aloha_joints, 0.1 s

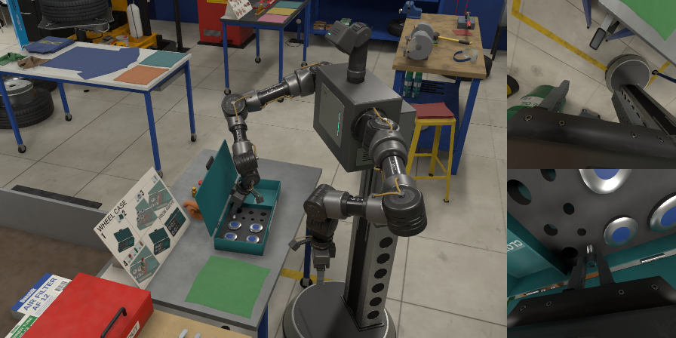R joints 78 5 -125 94 -67 -31 -142, 480 -136 912, 29 -20 -94, 58 82 0, 20. L joints 94 77 -111 130 -76 -10 126, 330 451 1071, 0 0 -100, -26 -97 0, 79. Torso joints 933. Base. Camera 773 1464 2168, -19 -82 -54, -97 24 -2
[1.642, 1.345, -1.936, 2.265, -1.331, -0.171, 2.201, 0.72, 1.353, 0.087, -2.187, 1.632, -1.166, -0.545, -2.479, 0.18, 0.933, 0.000, 0.000, 0.000]

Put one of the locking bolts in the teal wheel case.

[1.642, 1.345, -1.936, 2.265, -1.331, -0.171, 2.202, 0.72, 1.347, 0.087, -2.189, 1.623, -1.159, -0.548, -2.487, 0.00, 0.933, 0.000, 0.000, 0.000]
